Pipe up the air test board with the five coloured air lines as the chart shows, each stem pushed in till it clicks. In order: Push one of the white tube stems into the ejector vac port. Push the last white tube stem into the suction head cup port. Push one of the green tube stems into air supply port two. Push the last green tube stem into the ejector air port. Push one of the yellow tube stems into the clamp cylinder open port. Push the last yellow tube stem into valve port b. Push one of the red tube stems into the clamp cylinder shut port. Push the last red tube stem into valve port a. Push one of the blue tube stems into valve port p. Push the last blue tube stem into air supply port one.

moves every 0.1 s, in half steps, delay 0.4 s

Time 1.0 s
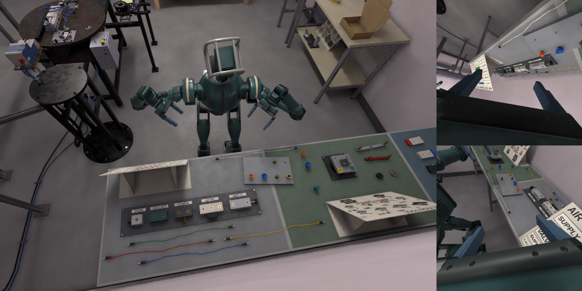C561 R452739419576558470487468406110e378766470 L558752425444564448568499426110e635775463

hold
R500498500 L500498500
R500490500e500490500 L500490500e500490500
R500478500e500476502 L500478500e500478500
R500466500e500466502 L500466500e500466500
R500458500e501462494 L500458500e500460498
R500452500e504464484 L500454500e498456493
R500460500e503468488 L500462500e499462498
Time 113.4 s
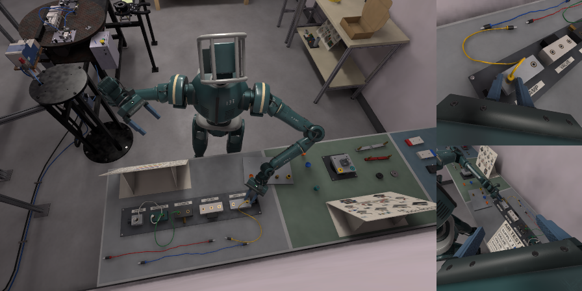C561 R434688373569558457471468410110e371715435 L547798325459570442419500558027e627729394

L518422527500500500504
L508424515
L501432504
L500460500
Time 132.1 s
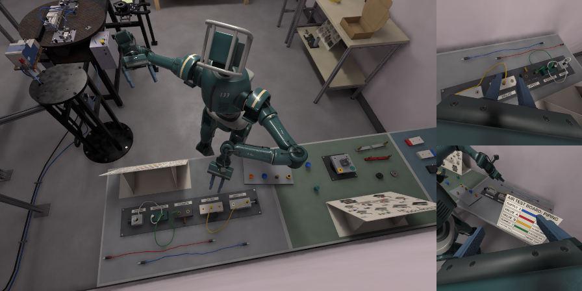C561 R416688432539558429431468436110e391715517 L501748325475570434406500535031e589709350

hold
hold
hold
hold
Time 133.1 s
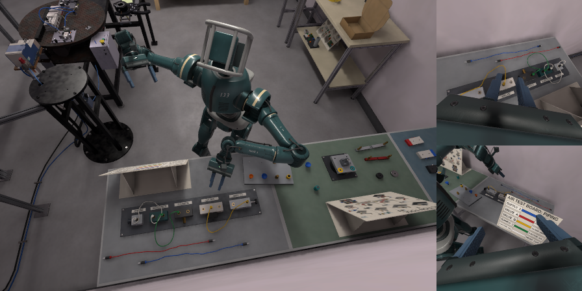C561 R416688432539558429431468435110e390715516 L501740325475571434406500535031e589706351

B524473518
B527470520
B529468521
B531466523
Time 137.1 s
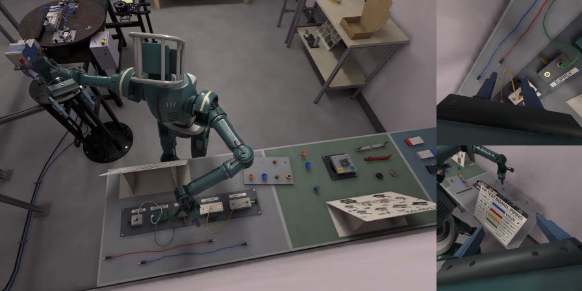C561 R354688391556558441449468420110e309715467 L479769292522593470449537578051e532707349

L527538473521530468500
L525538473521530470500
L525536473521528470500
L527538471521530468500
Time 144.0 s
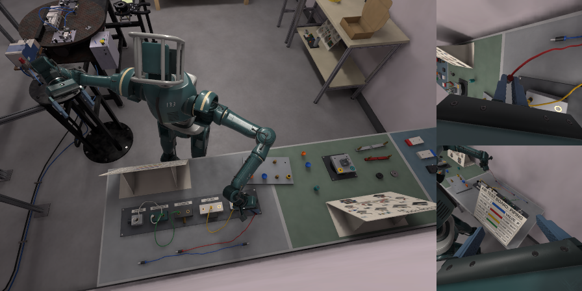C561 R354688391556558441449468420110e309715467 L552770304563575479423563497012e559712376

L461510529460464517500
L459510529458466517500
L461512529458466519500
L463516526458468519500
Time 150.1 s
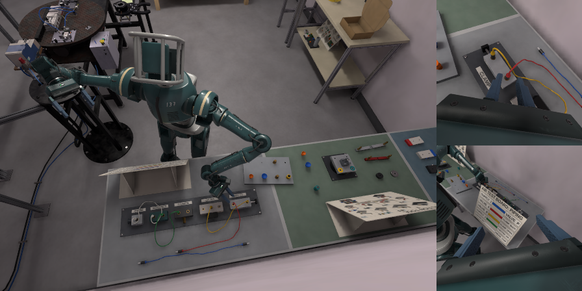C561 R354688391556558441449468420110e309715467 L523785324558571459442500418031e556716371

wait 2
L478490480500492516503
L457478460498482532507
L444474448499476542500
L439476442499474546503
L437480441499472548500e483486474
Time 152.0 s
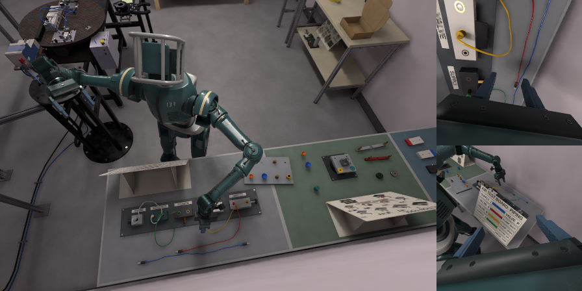C561 R354688391556558441449468420110e309715467 L484780288487595473516476404054e543715357

L441540436497472547500
L447540443497476543500
L459534454498480534500
L477522474498488518500
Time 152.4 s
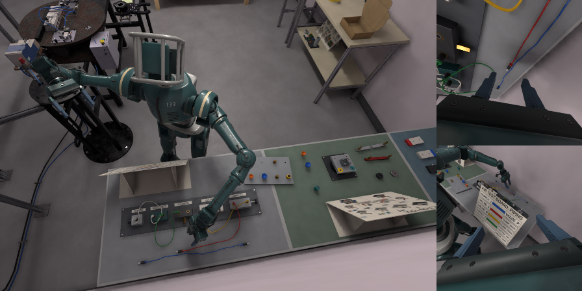C561 R354688391556558441449468420110e309715467 L468786272457584466546488412054e534723351

hold
L498500500
hold
L500504500500502500471
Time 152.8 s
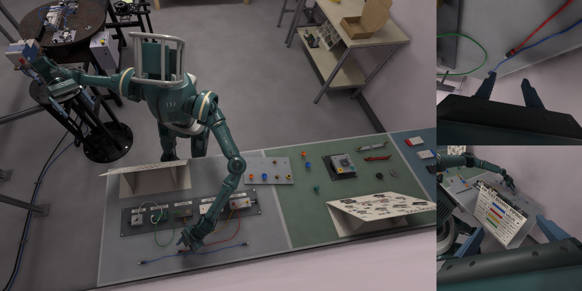C561 R354688391556558441449468420110e309715467 L459793262444572459560500420054e527732348

L498522500500504500500
L494542503500508500500
L492552503500510500500
L494548503500508500500
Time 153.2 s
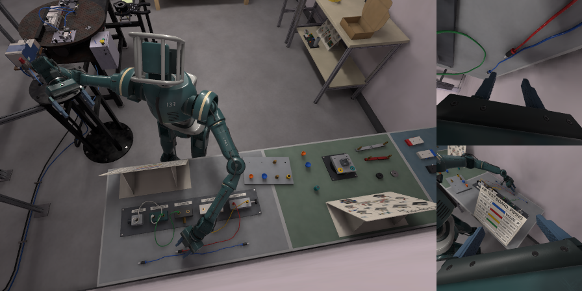C561 R354688391556558441449468420110e309715467 L459793262444571458560500420054e526733348

L496540502500506500500
L498530500
L498520504
L497510510
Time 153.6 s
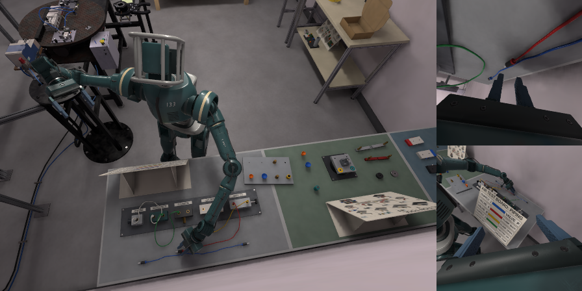C561 R354688391556558441449468420110e309715467 L457802262441571461555500417025e522738348

L500504514
L498502514e514490502
L497502508
L498504502
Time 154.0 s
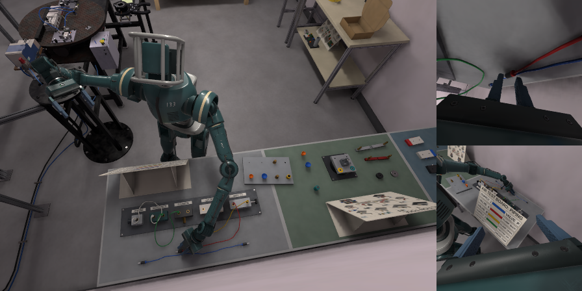C561 R354688391556558441449468420110e309715467 L457808264440571462553500415025e519742349

L500514500
L500520500
L500518502
hold
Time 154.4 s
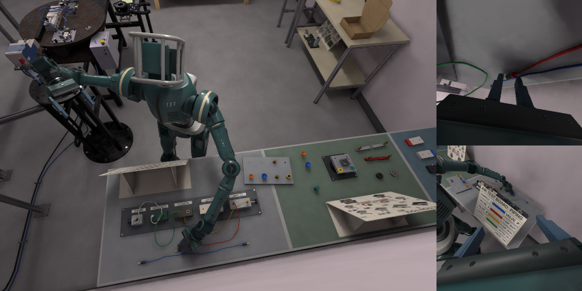C561 R354688391556558441449468420110e309715467 L456808265440571462554500416025e520741349

hold
hold
L496504496
L491500495
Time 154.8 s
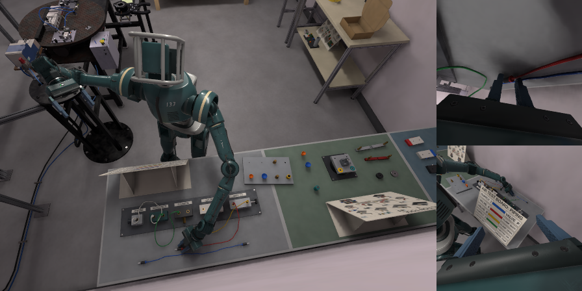C561 R354688391556558441449468420110e309715467 L456810266440570462554500416025e519743349

L491502493
L494504497
L498506498
L498506498500500500475
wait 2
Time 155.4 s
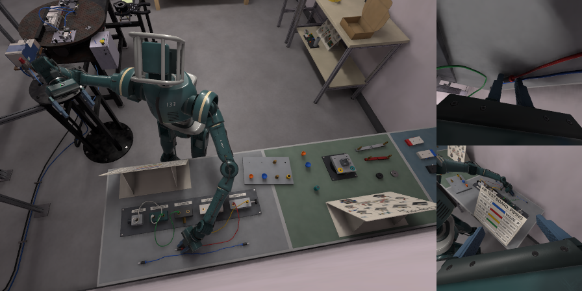C561 R354688391556558441449468420110e309715467 L455810265440571463553501415025e518743349

hold
hold
hold
hold
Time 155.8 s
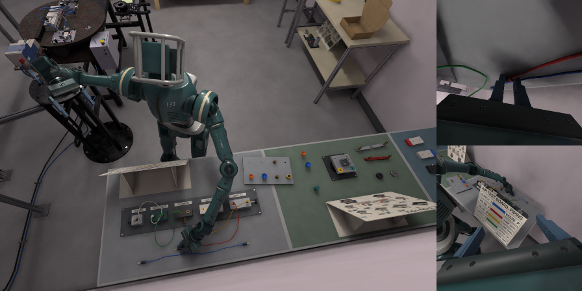C561 R354688391556558441449468420110e309715467 L455810265440570463553501415013e518743349

hold
L502482498
L502456498
L500426498
L500412504500502498500
L510420515499512488500
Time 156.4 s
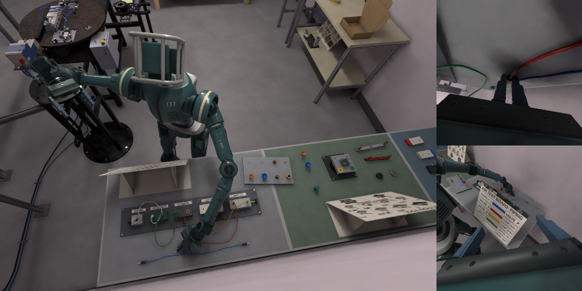C561 R354688391556558441449468420110e309715467 L455810265440570463553501415012e517743349

L521436528498524478500
L532464539499532472500e528456503
L537484544498536466500
L539492546498538462500
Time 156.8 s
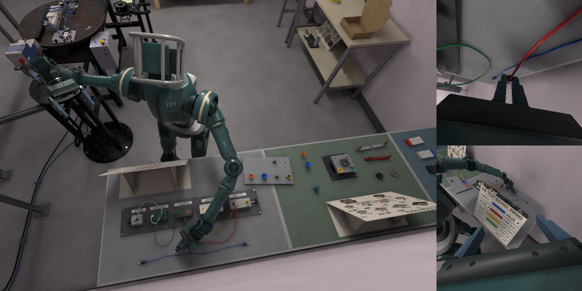C561 R354688391556558441449468420110e309715467 L456794265441572463552499415012e526733348

L542494548498538462500
L543494545496536462500
L543494545496536460500
L543492545496536460500
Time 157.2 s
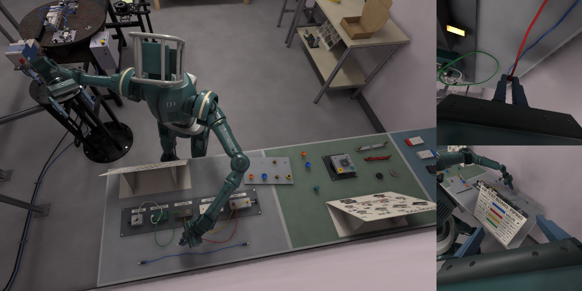C561 R354688391556558441449468420110e309715467 L463787274451583474529487405012e532724349

L545492545496534460500
L545492545493532458500
L548492547491532459500
L548490547491532459500e522476514
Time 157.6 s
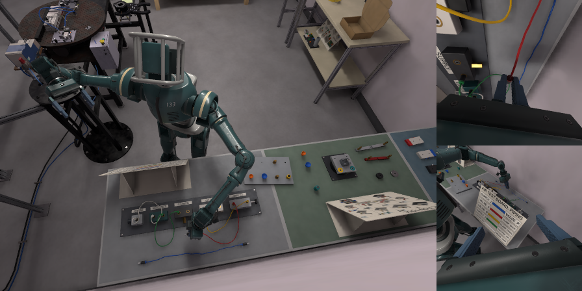C561 R354688391556558441449468420110e309715467 L472786282469593481500480402012e535721351

L549488545491530459500e520480516
L549486545489528457500
L550486547487526457500
L545488541488524463500
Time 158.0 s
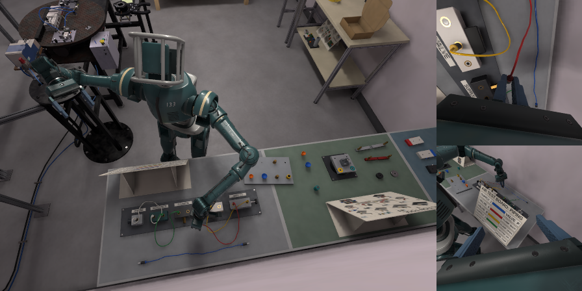C561 R354688391556558441449468420110e309715467 L482784292493598480469479407012e540717354

L540488536488520467500
L542488538486518465500
L547486543484518462500
L547490543484518464500
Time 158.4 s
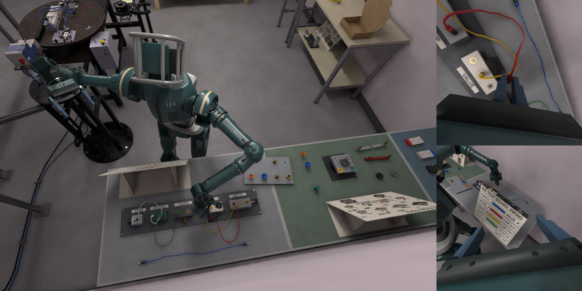C561 R354688391556558441449468420110e309715467 L494780303521593468442486420012e547713360

L540500538485514470500
L527524523490510479500
L516544514494506487500
L507534505e493502491
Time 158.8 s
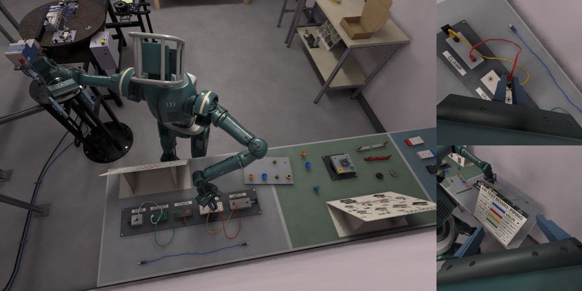C561 R354688391556558441449468420110e309715467 L504777312538580454428494431012e552714365

Le495496494
hold
hold
L494518505
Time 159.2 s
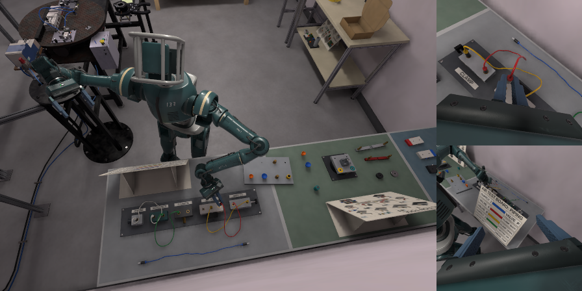C561 R354688391556558441449468420110e309715467 L509783317545571446423500436012e552716365

L491534507
L492536505
L496530502
L498518500
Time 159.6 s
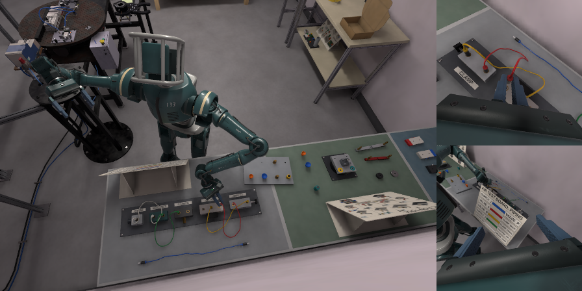C561 R354688391556558441449468420110e309716467 L509784317545571446423500436012e551716365

L498506500
hold
hold
L500508500
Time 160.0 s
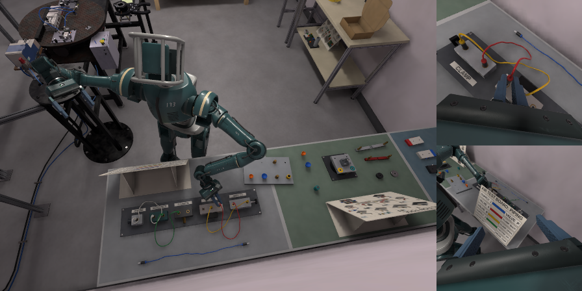C561 R354688391556558441449468420110e309716467 L508791318545571446423500436012e549718362

L500516500
L500518500
L500516500
hold
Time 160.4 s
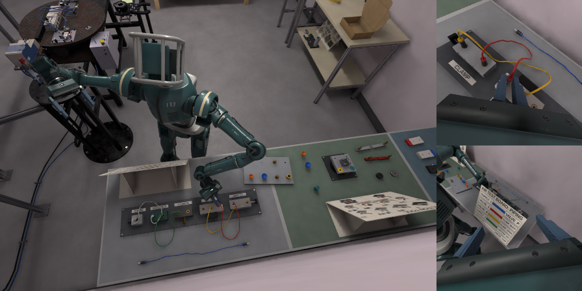C561 R354688391556558441449468420110e309716467 L507791318545571446423500436012e549719362

hold
hold
L500512500500500500500
L498522500
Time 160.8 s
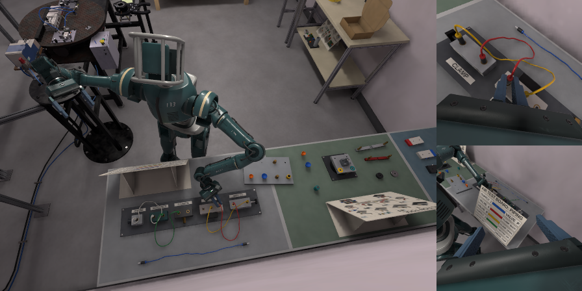C561 R354688391556558441449468420110e309716467 L507795318545571446423500436012e548720361

L498526502
L498528502
L498530502
L496526504
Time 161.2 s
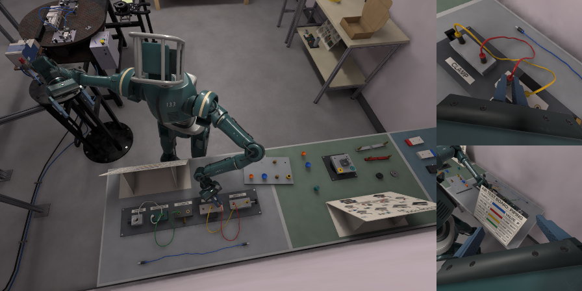C561 R354688391556558441449468420110e309716467 L507796318546570445423500436012e547721361

L495530507
L495532509
hold
hold
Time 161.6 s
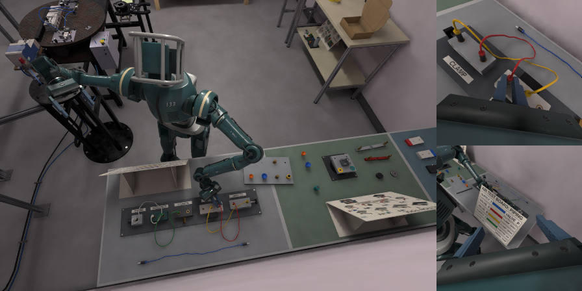C561 R354688391556558441449468420110e309716467 L507797318547568444424499435012e546722360

hold
L496522504
L498514504
L500506502
L502498500
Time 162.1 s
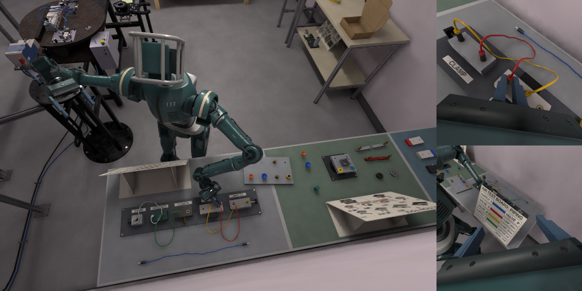C561 R354688391556558441449467420110e309716467 L507798318548567443424499435012e545722359

hold
L502496500
hold
hold
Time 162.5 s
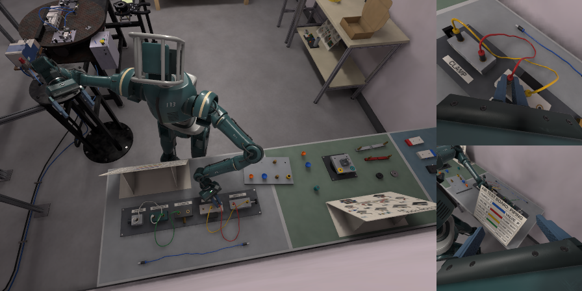C561 R354688391556558441449468420110e309716467 L507798318546570445423500436012e546722360

L500500500
L502502500500500498515
hold
hold
hold
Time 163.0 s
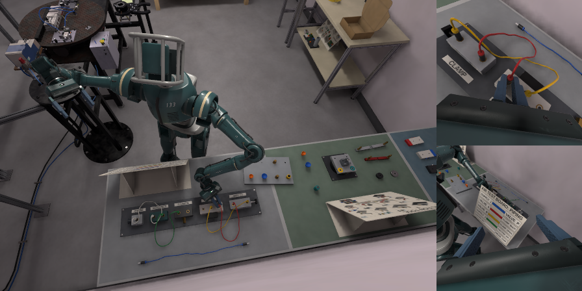C561 R354688391556558441449468420110e309716466 L507798318545571446423500436012e547721361

L496496502
L489474511e500488498
L484446518500500500503e504478502
L489420513
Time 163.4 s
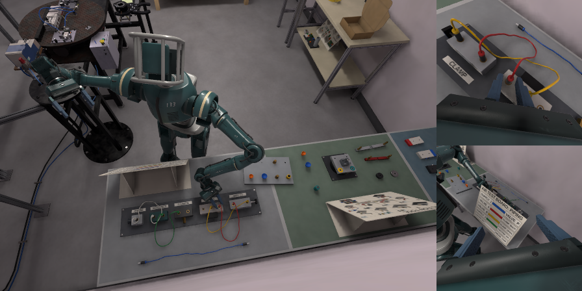C561 R354688391556558441449468420110e309716467 L508798318545571446423500436027e547721361

L495406507
L500410502
L500428500
L500462498
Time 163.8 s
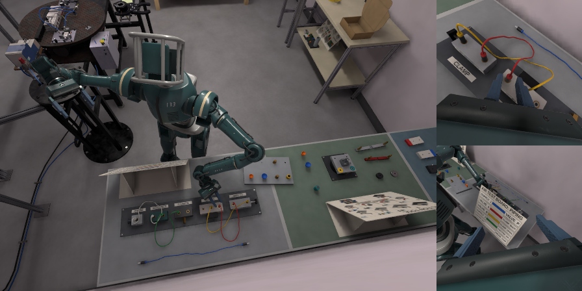C561 R354688391556558441449468420110e309715467 L506792320545571446423500436030e548719361

hold
hold
L500500500
L502500498502502500503
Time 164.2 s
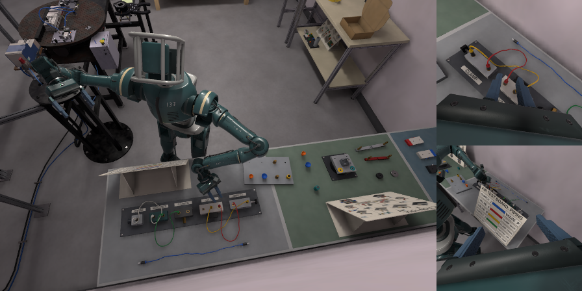C561 R354688391556558441449468420110e309715467 L505772321545571445423500436030e552714365

L509504489509510489500
L517510476518520478500
L521514470523528471500
L524514467526532467505
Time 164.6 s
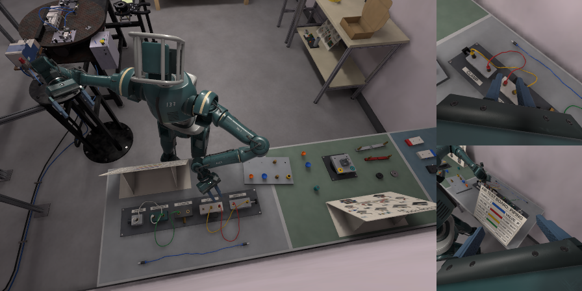C561 R354688391556558441449468420110e309715467 L505772321545571446423501436030e552714365

L526514465528532465500e495492489
L526514465528532467503e493492489
L524512465531532468500e491494491
L526514465531532468500e491496491
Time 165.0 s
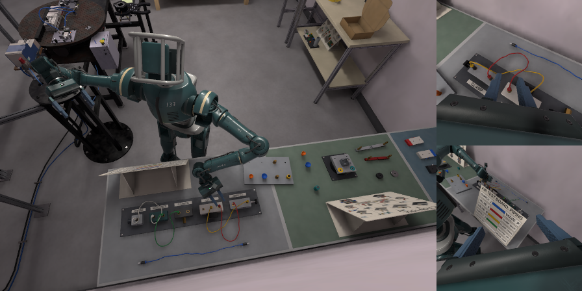C561 R354688391556558441449468420110e309715467 L509774315549570448416522451037e552714365

L526514465531532468500e487496491
L526514465533530470505e487496489
L523512469531528474500e489496489
L521512471530528477500
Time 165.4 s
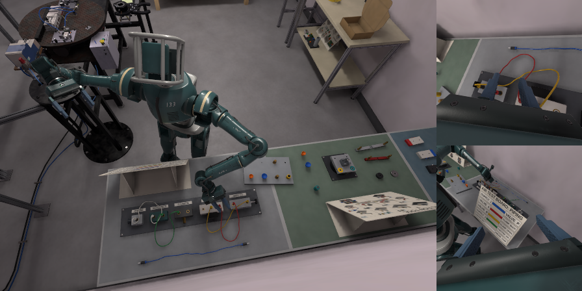C561 R354688391556558441449468420110e309715467 L514777307554568451417552480041e550712363

L521512471530526477500
L523514469534526476505
L524514467536528476500
L524514465538530476500
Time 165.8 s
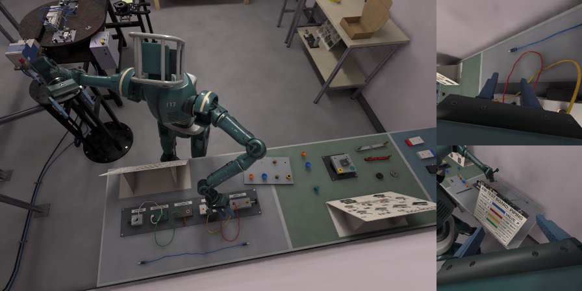C561 R354688391556558441449468420110e309715467 L520780299558568455431570516046e547711360

L524514467538530476500
L524514467540532477503
L524514465540532479500e484510484
L524514467540530479500e480514486
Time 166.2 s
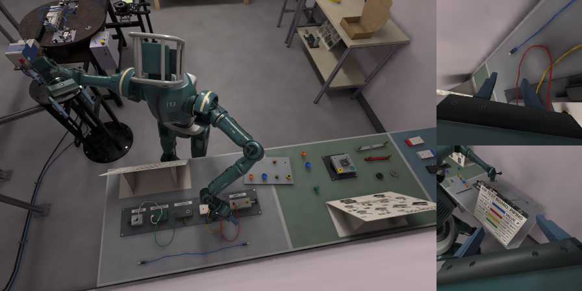C561 R354688391556558441449468420110e309715467 L525783293561568459448573544051e544711358

L524516467542530481500
L523514467542530481500
L523514467540530483500
L523514469543530485500
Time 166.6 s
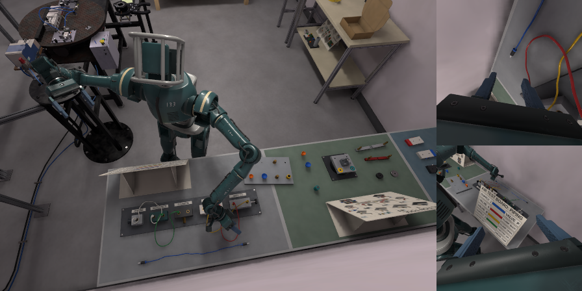C561 R354688391556558441449468420110e309715467 L530786286564568465473562574054e540712354

L525514469545530487500
L523514467543530487500
L521514471539528490500
L517510476533522490500
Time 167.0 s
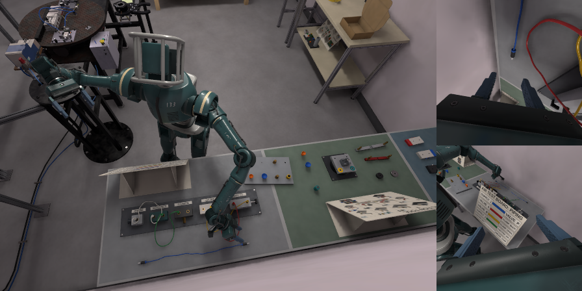C561 R354688391556558441449468420110e309715467 L536790278567570473499537593054e534714350

L511504487519514494500
hold
hold
hold
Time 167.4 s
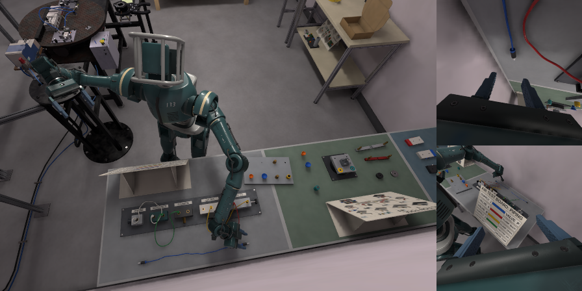C561 R354688391556558441449468420110e309715467 L540793272568571481521506598054e526718346

L500520498500498500474
L498542496
L498552496500498500500
L498548498
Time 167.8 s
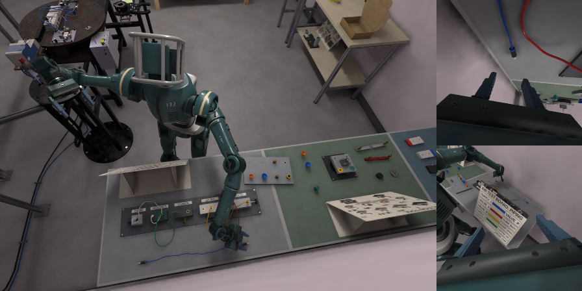C561 R354688391556558441449468420110e309715467 L541793271568571482525500597054e523719344

L498544500
L500538498
L500534498
L500526500
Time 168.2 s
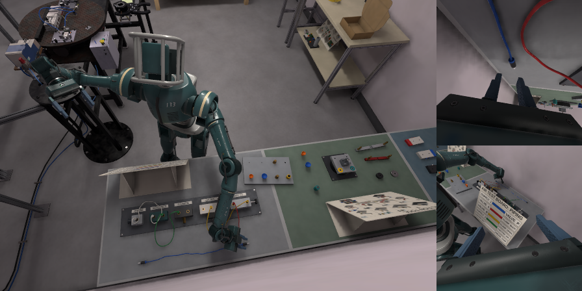C561 R354688391556558441449468420110e309716467 L541802270569571484523500597029e519725343

L500514502
hold
hold
L500506500500500500472
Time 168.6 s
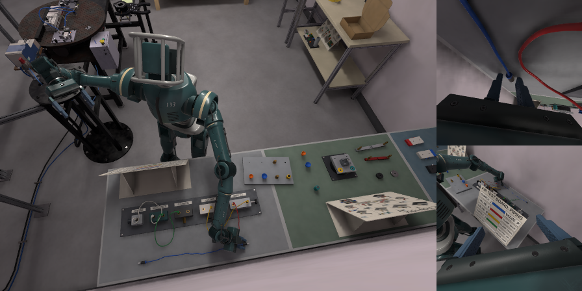C561 R354688391556558441449468420110e309715467 L541810270569571484523500597028e513733343

hold
hold
hold
hold
hold
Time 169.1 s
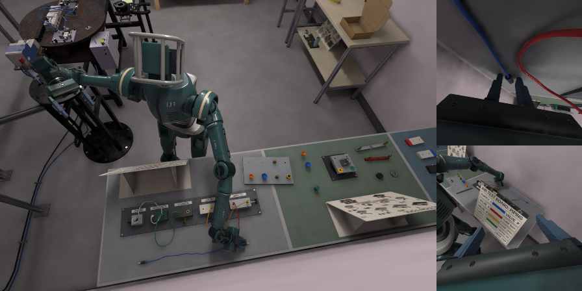C561 R354688391556558441449468420110e309715467 L541810271569570484523500597019e512733343

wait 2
L502482500498500502500e518474496
L506456501496496504500e536450500
L521428508495492507500e557434506
L530414513491488511500
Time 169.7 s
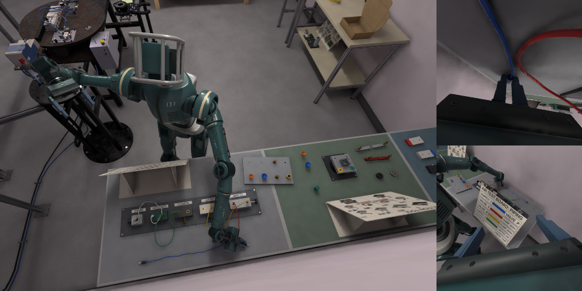C561 R354688391556558441449468420110e309715467 L541810270569570484523500597012e512733343

L538410516484480518500
L542418515477472525500
L544436515473468529500
L542450513471466531500
